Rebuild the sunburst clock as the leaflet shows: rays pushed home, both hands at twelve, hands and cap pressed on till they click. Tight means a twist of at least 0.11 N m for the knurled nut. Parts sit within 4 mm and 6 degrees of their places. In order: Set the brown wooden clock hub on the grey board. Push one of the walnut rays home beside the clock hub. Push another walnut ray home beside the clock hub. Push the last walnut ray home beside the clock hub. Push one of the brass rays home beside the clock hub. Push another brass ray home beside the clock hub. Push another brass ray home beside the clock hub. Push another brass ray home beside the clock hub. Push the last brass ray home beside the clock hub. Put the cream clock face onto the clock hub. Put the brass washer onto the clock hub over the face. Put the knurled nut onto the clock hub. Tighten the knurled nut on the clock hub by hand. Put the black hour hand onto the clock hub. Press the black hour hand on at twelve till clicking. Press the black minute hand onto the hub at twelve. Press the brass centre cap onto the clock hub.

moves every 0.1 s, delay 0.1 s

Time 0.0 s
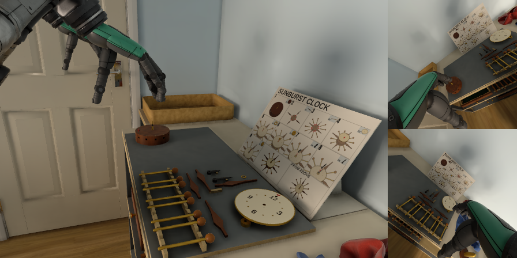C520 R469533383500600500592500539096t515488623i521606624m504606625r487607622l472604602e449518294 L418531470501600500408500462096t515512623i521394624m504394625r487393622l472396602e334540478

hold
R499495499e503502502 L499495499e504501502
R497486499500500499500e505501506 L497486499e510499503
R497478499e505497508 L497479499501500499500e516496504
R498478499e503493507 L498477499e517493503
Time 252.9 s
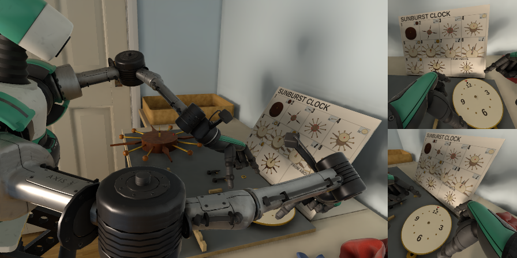C520 R563596387466586537574500567072t515488623i515605624m506543574r490540566l478539559e487552315 L538596413533587463426500433072t515512623i515395624m507456574r490460566l479461560e451533479

hold
hold
R500505501 L500506501
R500510502 L500512502
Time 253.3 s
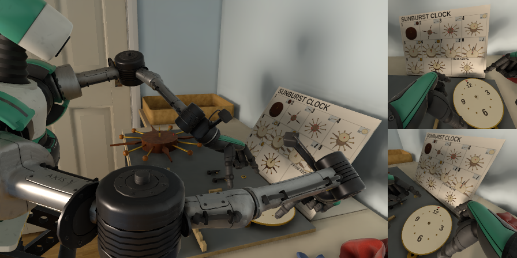C520 R563596387466587537574500567072t515488623i515605624m506543574r490540566l478539559e487552315 L538596414534586463426500433072t515512623i515395624m507456574r490460566l479461560e451533479

R499512502 L499515503
R500509502500500499500 L500511502
R499505501 L499507501
hold
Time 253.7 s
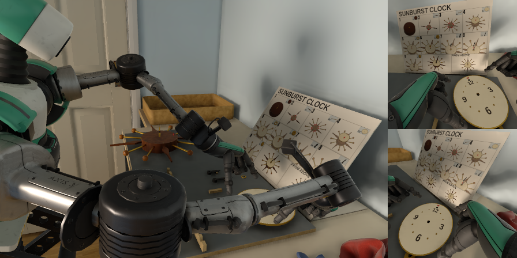C520 R563600388467587537574500567072t515488623i515605624m506543574r490540566l478539559e487554316 L538601415533586463426500433072t515512623i515395624m507456574r490460566l479461560e451536480

hold
L500499500
hold
hold
hold
R500499500
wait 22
R500506500 L500507499
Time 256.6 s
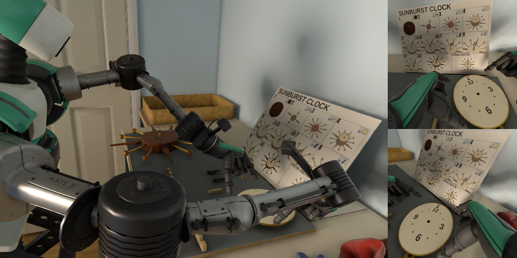C520 R563600388467587537574500567072t515488623i515605624m506543574r490540566l478539559e487554316 L538601415534586463426500433072t515512623i515395624m507456574r490460566l479461560e451537480

R501513500 L500514498
R501516501 L501517497e504506494
R500513502 L502514496
R496507504 L503508494
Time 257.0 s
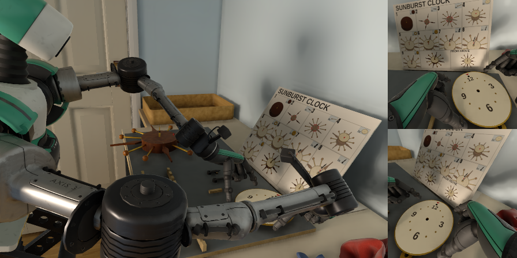C520 R563605389467587537574500567072t515488623i515605624m506543574r490540566l478539559e488556317 L538606414533587463426500433072t515512623i515395624m507456574r490460566l479461560e452539479

R495502505 L504503494
R496499504
hold
hold
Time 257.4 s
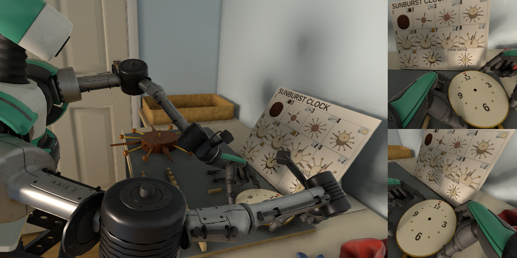C520 R562607390467587537574500567072t515488623i515605624m506543574r490540566l478539559e487557316 L540608412533586463426500433072t515512623i515395624m507456574r490460566l479461560e454540476

hold
Rt500508502i500497501 Lt500492502i500510502
Rt500509502i500492502 Lt500490502i500511502
Rt500509501i500489501 Lt500491501
Rt501504501i500499500 Lt500497501i500504501
Rt502506502i501499501m500500497r500500497l501501498 Lt502495502i501506502m500500497r500500498l500500498
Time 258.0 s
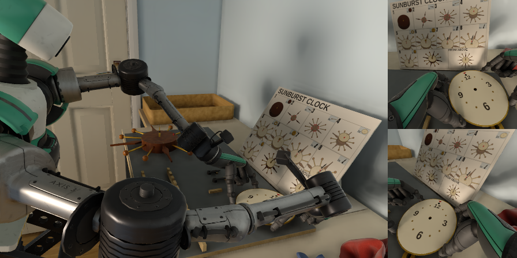C520 R562606390467587537574500567063t514493624i514600625m506543574r490540566l478539559e487557316 L540608412534586463426500433062t514506624i515402625m507456574r490460566l479461560e454540476

Lr500500497l500500497
Rt503510501i501492502m500500497r500500497l501500497 Lt503493501i501507501m500500497
Rm500500497r500500497l500500498 Lm500500497r500500497l500500497
R499499501m500500497r500500497l500500498 L500499498m500500497r500500497
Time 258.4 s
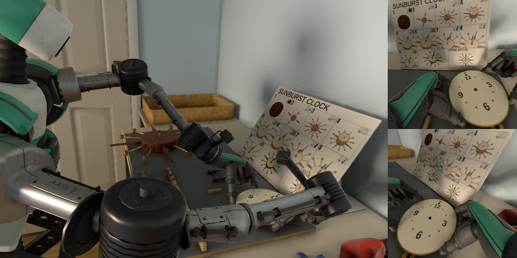C520 R562606390467587537574500567061t513496625i514600625m506543571r490540563l479540557e487557316 L540608412534586463426500433060t514505625i514403626m507456572r490460563l479461557e453540476

R499494501m500500497l500500498 L500494498m500500497l500499498
R499488501m500500497r500501498l500501498 L500487498
R499480501t501502500i501497501m500501498 L500480499t500497500i501504500m500500498r500499498l500499498
R499475502l500501499 L500475499
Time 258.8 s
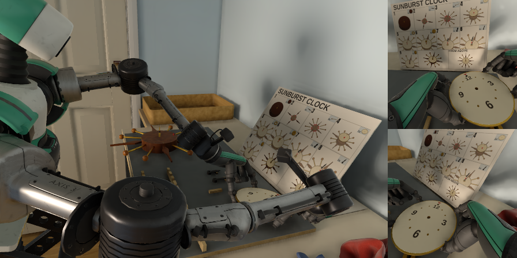C520 R562604390467587537574500567051t515503625i514595626m506543568r490540560l479540555e487556316 L540606412534586463426500433054t515501625i514407626m507456568r490460561l479460555e453539477

R499470502t500502500r500501499e501485499 L500470499e497484501
R497468504 L499468501t500497500i501504501m500500499r500499499e495482503
R492469509 L494469507t500499500i501503501r500499500
R486474515500501500500 L488473514500502500500t500501500i501501501m500500501r500500501l501500501
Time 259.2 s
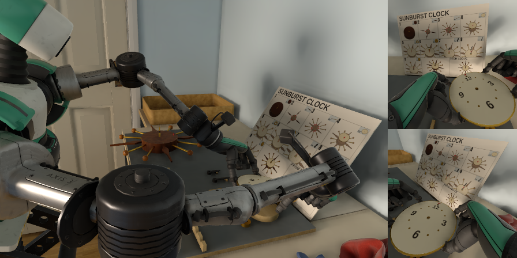C520 R562593390467587537574500567051t514503625i514594627m506544566r490542559l478541554e487551315 L540595412534586463426500432051t515498625i514409626m507456567r490459559l478460553e452533478

R478482524500503500500i501498500 L481482524500504500500i501500500m500500502r500500502l501500502
R471491532500504500500 L476491533500505500500t501500500i502502500e474491535
R468497536500504500500 L473497537500505500500t500497500i501504500
R467498536500504500500t502503500 L472498538500505500500m500500499r500500499l500500499
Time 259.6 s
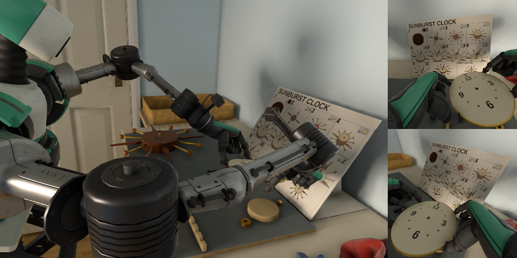C520 R553586401469587538577500564051t514503625i514593627m506544566r490542559l478541554e486546311 L532587424533586462424500436052t515499625i514409626m507456568r490459561l479460555e441528493

R467499536500504500500e500489501 L471499538500505500500
R467499537501504500500e501487504 L471499538500505501500t501501500i501502500
R467499537501504500500i500497500 L471500537500505501500t501502500i501500500m500500501r499500501l500500501
R467500536500504500500t501503500 L471500537500505500500t501503500m500500502e457503529
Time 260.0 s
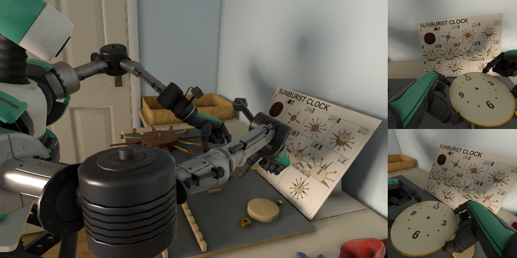C520 R542586413471587540580500560050t514504625i515593627m506544566r490542559l478541554e486543312 L522587438531586460420500440049t514497625i514409626m507456567r490459560l479460554e430529504

R467499536500504500500 L471500537500505500500r500500502l500501502
R467499536500504500500i501499500 L471499537500505501500i501500501m500500502r500501502
R468500536500505500500t501501500i501500500m500500501r500500501e505486521 L471500537500506501500m500500502l500501502
R468499536500505500500m500499502r500500502l500499501e505486524 L471500537500506500500t500501500m500500502r500500502
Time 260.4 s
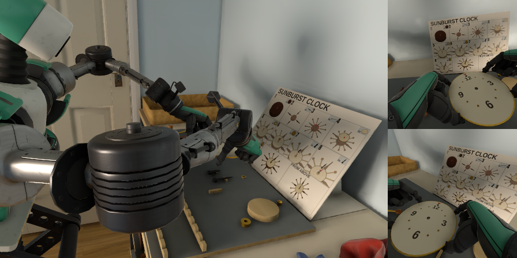C520 R529586428473587541584500555049t514505624i514592626m506544566r490542559l478541554e487538317 L511587453528587459417500444053t515500625i514407625m507456569r490459562l478460556e412532515

R468499536500504500500t501500500i501501500m500499503r500499502l501499502e505488527 L471500537500505500500t500497500i502505500m500500501r500500501
R468499536500504500500t501500500r500499502e504488528 L471500537500505501500t500496500i502506500m500500498r500499499l501499499
R468500536500505500500m500500502r500499502l500500502 L471500537500505501500m500500497r500500497l501499498
R468499536500505499500t501500501m500500502l500500502 L471500537500505500500
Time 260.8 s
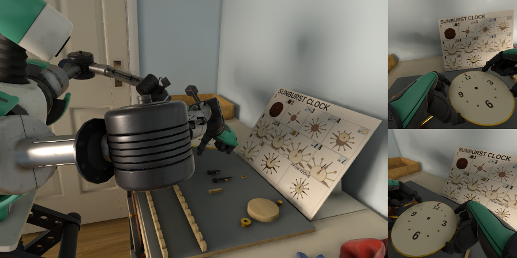C520 R516586443475587543587500550050t514503624i514594626m506543569r490541561l479540555e489533327 L500587469525587457414500450051t515499625i514408625m507456571r490459563l478461557e392538521

R468499537501504499500i500501500m500500502r500500502 L471500537500505500500t501500500i501502501r500500498l500500498
R468499537501504500500e501497536 L471500537500506500500t501502500i501501501
R468499537500505500500t503502500m500500501e498494541 L471500537500506501500t501503500m500500501r500500501l500500501
R468499537500505500500t504506500i501496500m500500499r500500499e496495542 L472500537500505501500i501501500m500500502r500500502
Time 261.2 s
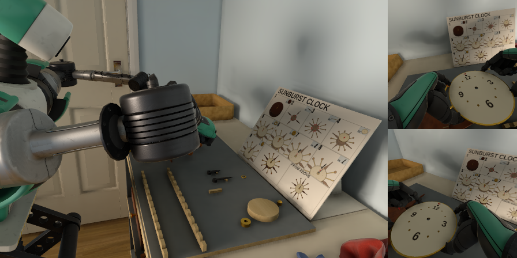C520 R503586458477587545589500545053t513501625i514595626m506543571r490540563l479540557e491531340 L489587485523587456411501455051t515498625i514407626m507456568r490459560l479460555e373547520

R468498537500505499500t503507500m500500498r499501498l500500498 L472499536499505500500t500501500
R468500536500505499500i501495500m500500497r500500497 L471500536499505500500t500497500i502505500
R469499537500505499500t501503501i500498501r500501498l500500498e489500544 L471500536500506500500t500496500i502507501m500500499r500500499l500500499e478516489
R469499536500505500500t501501500i500500501r500500499e486499543 L472500535500506501500i502506501m500500498r500499498e481517490
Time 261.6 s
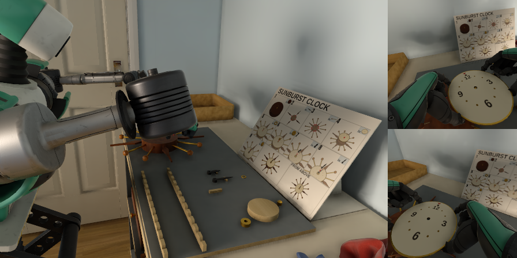C520 R489586474481587546592500538048t514504624i515592626m506543569r490541561l478540556e488530362 L476587502520586454408500461053t515499625i513406625m507456570r490459562l478460556e358556516

R472499533500504500500t502501500e485500539 L475500530500505500500t501500500i502504501
R477499527500504500500t503501500i501501499m500500501r500500501l501500501e489508530 L479500525500504500500t501502500i502503501
R484499519m500500502r500500502e493512521 L485500517i502502501m500500501r500501501l501500501
R490500513500502500500t503501501l500500502e496513514 L491500510500503501500t501502500m500500502r500501502
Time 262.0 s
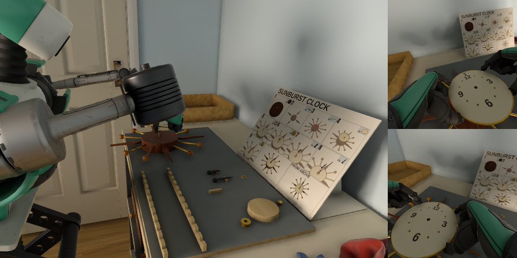C520 R479586485483587547594500534051t512502624i514593626m506543569r490541561l479540555e484530372 L468587514518587453406501465052t515498625i513406625m507456568r490458560l478460555e354560513

R496499507i500501500m500500502 L496499504t500502500l501500502
Rr500499501 Lm500500502r500500502
Rr500499501 Lt501497501i502506501m500500501
Rm500500501l501500501 Lt501496501i502507501m500500499r500500499l500500499
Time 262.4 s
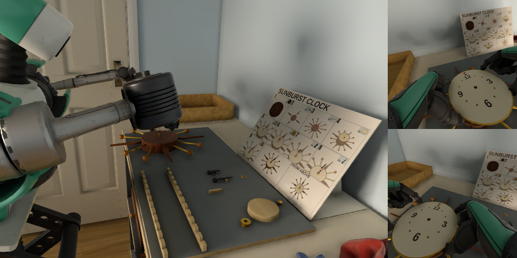C520 R476586489483587547594500533053t512501624i514595625m506543571r490541563l478540557e483534376 L466587517517587453406500467055t514501625i513405625m507456570r490459562l479460557e353561513

Rt503502500i501500500r500500501 Lm500500497r500500497l500500498
Li502507501
Rm500500501 Lm500500498r500499498l500499498
Lm500500498
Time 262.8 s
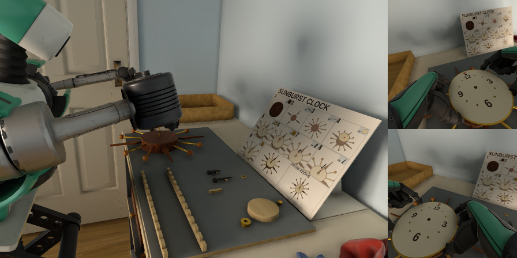C520 R476586489483587547594500533053t512501624i515595625m506543572r490540564l479540558e483534376 L466587517516587453406500467053t514499625i513406625m507456568r490459560l479460555e353560513

R502500501501501500500
R502503501502502499500 L501502499501501499500r499500499
R502507501503502499500e502511501 L502504500502502499500
R501510501503502498500e503517500 L503506500504503499500l500500499
R502512501504503498500e503519500 L503507500504503499500
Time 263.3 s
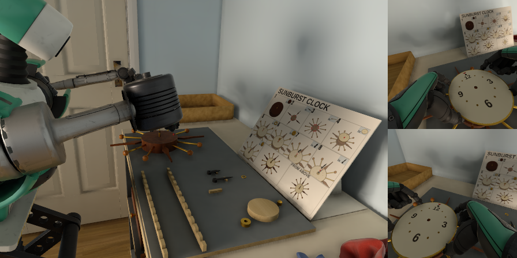C520 R476587489485586549595499532054t512500624i515595625m506543573r490540564l479540558e483535376 L466588518517587454405502468052t514499625i513406625m507456566r490459559l478459554e353561513

R501511501e502517501 L502508499503502499500
R501510501e502516500 L501509499t501497500
R502509501e501515500 L500509498501501500500
R502509501500501500500e501514500 L500509498
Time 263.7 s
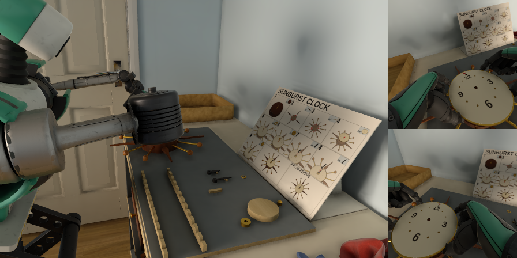C520 R477592489487584553595496530054t513500624i515595625m506543573r490540564l479540558e485542376 L467591518517589458405504470052t514499625i514407625m507456566r490459559l478459553e354561513

R501508500e501514500 L500509498500501500500
R501507500e501514500 L500508498t502499500
R502504501 L500504498t502500500i502504500m500500501l501500501
Lt502500500i501504500r500500501l501501501
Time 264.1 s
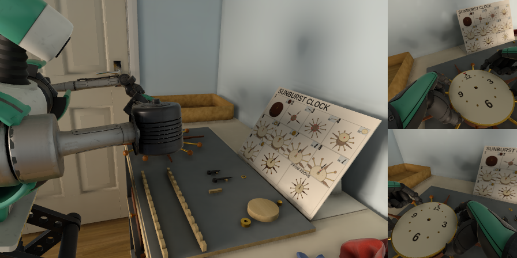C520 R477595489487584553595496529054t513500624i515595625m506543573r490540564l479540558e485547376 L467595519517589458405504471051t514498625i514407625m507456566r490459559l478459553e353561513

Lt501501500i501503500m500500502r500500502l501501502
Li501502501m500500502r500500502
Lt501501500m500500503r500500502l500500502
Lr500500502
Lt502501500m500500502l500501502
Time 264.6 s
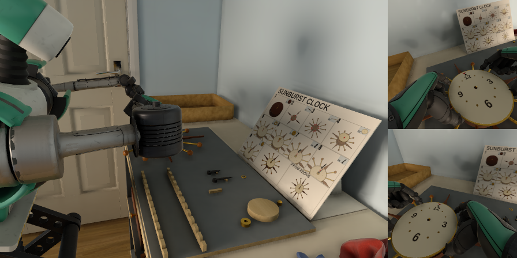C520 R477596489487584553595496530054t513500624i515595625m506543573r490540564l479540558e485548376 L467595518517589458405504471054t514500625i513406625m507456569r490459561l479460556e353561513

Lt502498501i502505501l501501501
Lt500499501i500501500l501500500
Lt499499501i500499500m500500499
hold
Lt500501500i501501500
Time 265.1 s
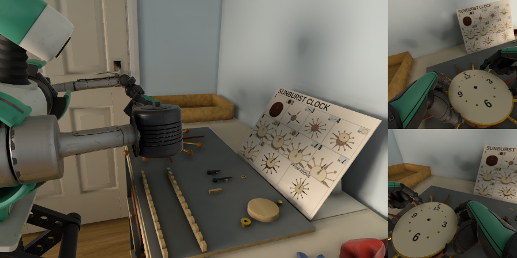C520 R477596489487584553595496529054t513501624i515595625m506543573r490540564l479540558e485548376 L467595518517589458405504471055t513500625i512405625m507456571r490459563l479460557e353561513

Lt501504499
Lt501507499
Lt501508499
Lt500504499i500501500
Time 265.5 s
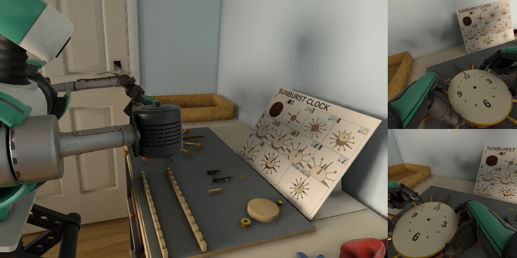C520 R477596490487584553595496529053t513501624i515595625m506543573r490540564l479540558e485548376 L467595518517589458405504471062t513507624i512404624m507456570r490459563l479460557e353561513

hold
Rt502498501i500499500m500500502r500500502l500499501 Lt499501500
Lt500498501i501502501
hold
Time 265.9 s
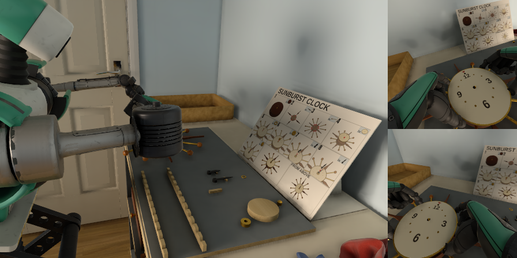C520 R477596490487584553596496529055t513499624i515594625m506543574r490540565l479539559e485548376 L467595518517589458404504471064t513508624i511403624m507456570r490459563l479460557e353561513

Rt503501500l500500501 Li501502501
Rt502500501 Lt500501500
Rt502501501
Rt501501501 Lt501501500
Rt501501501 Lt500501500
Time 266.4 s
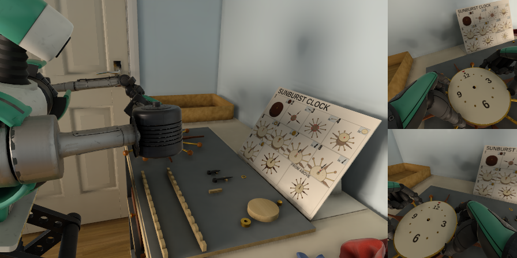C520 R477596490488584553596496529057t514496625i515594625m506543575r490540566l479539560e485548376 L467595518517589458404504471063t513508624i511402624m507456570r490459563l479460557e353561513

R500500500t500501500 Li501502500
Rt500499500
Rt500496499
Rt501497499 Lt500499500
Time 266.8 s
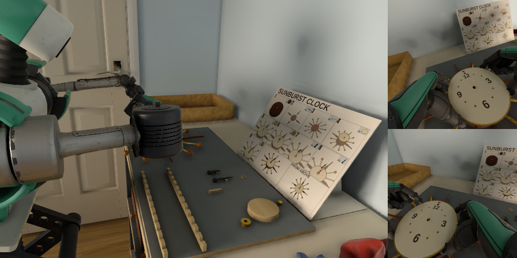C520 R477596489488584553596496529059t512495624i515594625m506543575r490540566l479539560e485548376 L467595518517589458404504471064t513509624i511402624m507456570r490459563l479460557e353561513

Rt501497499 Li501501501
Rt501498500 Lt500498500
Rt501501501 Lt500497500
Rt501501500
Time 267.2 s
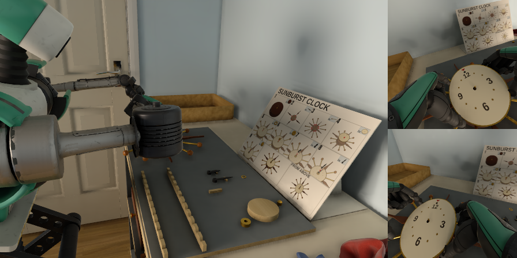C520 R477596490488584553596496529063t512490623i515594625m506543575r490540566l479539560e485548376 L467595518517589458404504471063t513507624i512402624m507456570r490459563l479460557e353561513

Rt500498499
Rt500495498 Lt500499501
R500500499t501501500
Rt502501501e500507499 L500500500t500500501
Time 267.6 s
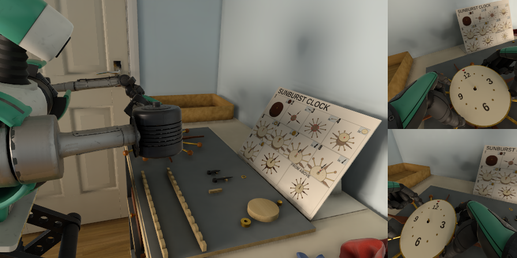C520 R477596490488584553596496529066t512487622i515594625m506543575r490540566l479539560e485548376 L467595518517589458404504471060t513505625i512403625m507456570r490459563l479460557e353561513

R499501498500499500500t502501501 L500501500500499500500t500501500
Rt502501501e501511497
R500501498t501500500 L499501499
R500501499t501497499e501512497 L499501500
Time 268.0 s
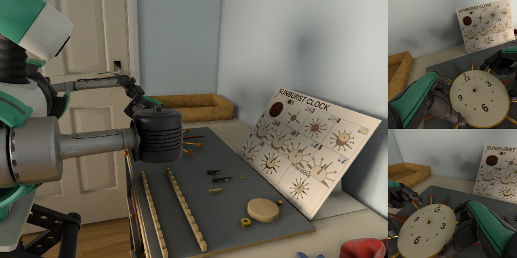C520 R477596489487584553595496530065t513488623i515594625m506543575r490540566l479539560e485551375 L467596518517589458405504470061t513505625i512403625m507456570r490459563l479460557e353561513

R500501499t500495498e500509498 L499500500500499500500
Rt500497499
Rt501500500 Lt499501500
Rt500501500
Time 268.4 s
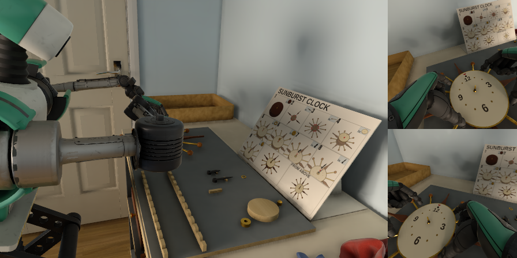C520 R477597489487584553595496530069t513485622i515594625m506543575r490540566l479539560e485554374 L467596518517589458405504469061t513506625i512403625m507456570r490459563l479460557e353561512

hold
Rt500501500
Lt500501500
hold
L500500500
Rt501501500 Lt500501500
R500499500t501507502i500498500 Lt503498500i502499500m499500505r500500502l500500502
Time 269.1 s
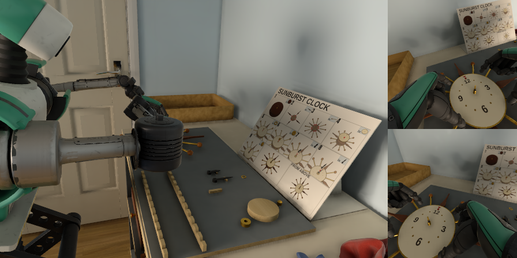C520 R477597489487584553595496530066t514487622i515594625m506543575r490540566l479539560e485554374 L467596518517589458405504469063t512507624i512403625m507456570r490459563l479460557e353561512

R500492500t501514502i500493495 L500494499i503498500
R500483499500499500500t501516500i500488487 L500487500t502498500m500500504r500500502
R510475494498497499500t501515494i501487483 L499477502501501500500r500500502l500500501
R523473486495495498500t500513487i501489487 L498472505503502501500l500501501
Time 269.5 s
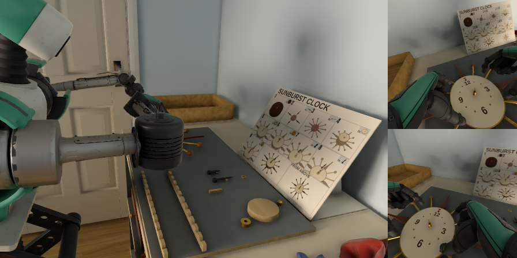C520 R478591488487585552595496531043t516504623i515581614m506543575r490540566l479539560e486552373 L467591518517589458405504470061t515505624i515401625m506457574r490459565l478460559e353560513

R538478477492493497500t500511484i501490494e511481474 L495476515510506503500r500501501
R548489470490491496500t500510488i501490499e512484468 L491487528517510506500
R554497466488489496500t501512494i501495500e511489467 L488496538522513508500
R555500466488488495500t501511498i500495500e509493470 L487500540524514508500
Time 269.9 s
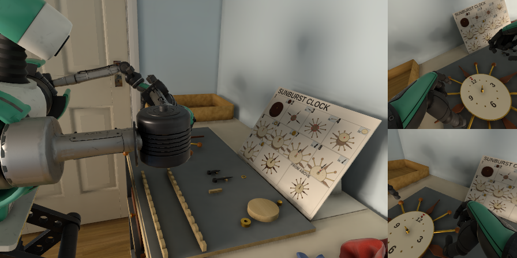C520 R493586478486590541591495541025t516516608i517570608m506543575r490540566l479539560e489547365 L464585527509596472402504480062t515506624i515401625m506457574r490460566l478461560e355558514

R555498466488488495500t500502499i500499499e506493474 L488503534521512506500
R554498465488489494500t500499499i501497499m500500498r500500498l500500498e504494478 L490509524516509504500
R553498465489489493500i500499500m500501500r499500500l501500500e503495481 L494513514510505502500
R553500466489489493500t501502500l501500500e502497484 L497515506
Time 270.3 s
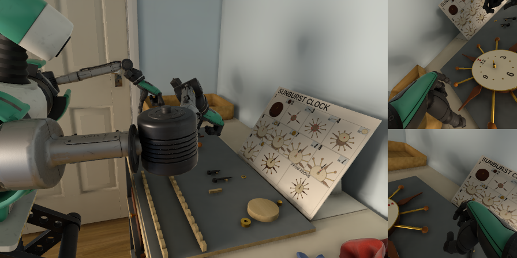C520 R515585463488597523583497556019t516522606i517568607m506543574r490540565l479539559e492544353 L460588540500600498400500495062t515506624i515401625m506457574r490460566l478461560e358556515

R554500466489489492500t501504500m500500501r500500501l500500501e501498488 L499511502
R554500466489489492500t501504500e500499490
R548508468490489493500t500501500i500498500e501503495
R540521473492491494500i500499500e501509496
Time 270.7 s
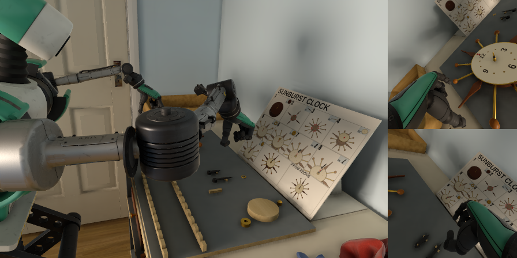C520 R539586446496600505572499570015t517525606i517567608m506543574r490540566l479539560e492543348 L459592541500600500400500496062t515506624i515401625m506457574r490460566l478461560e357557515

R526535482495494495500t500501500i500499499
R513542492i500501500
R503539498499499499500t500502500
R499528500
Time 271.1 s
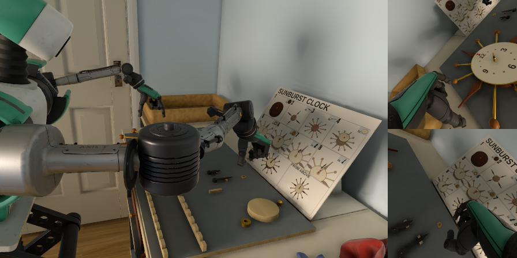C520 R547600441500600500568500573014t517526606i517567608m506543574r490540566l479539560e493549347 L459592541500600500400500496062t515506624i515401625m506457574r490460566l478461560e357557515

R499515500
R499506500
hold
hold
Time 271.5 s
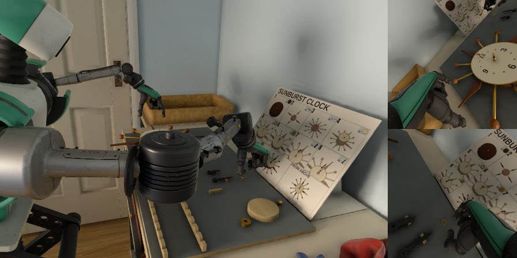C520 R546606441500600500568500574014t517527606i517567608m506543574r490540566l479539560e492552347 L459591541500600500400500496062t515506624i515401625m506457574r490460566l478461560e357557515

hold
R500506504
R500513508
R499517509
R500515507
